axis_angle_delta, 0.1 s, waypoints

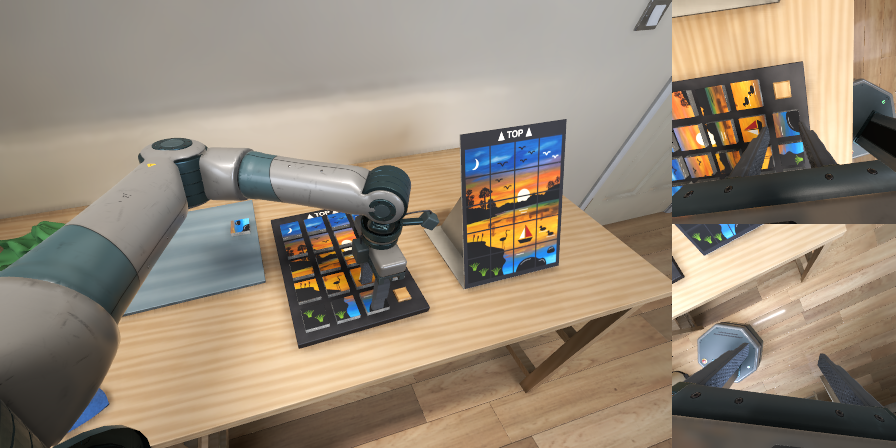R 386 -463 274, 0 0 -100, 0 -100 0, 128. L 509 60 55, 0 0 -100, -83 -56 0, 55. Base. Head 17 44. Camera 133 22 611, 69 21 -70, 29 -96 0

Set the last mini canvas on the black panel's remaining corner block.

right position: 0.0 0.1 0.0; rotation: -0.76 -0.65 0.00 0.1
left position: 2.4 9.1 2.0; rotation: -0.50 0.36 0.79 0.6; gripper: 6.0
base: 0.0 0.0 0.0
head: -0.2 0.0
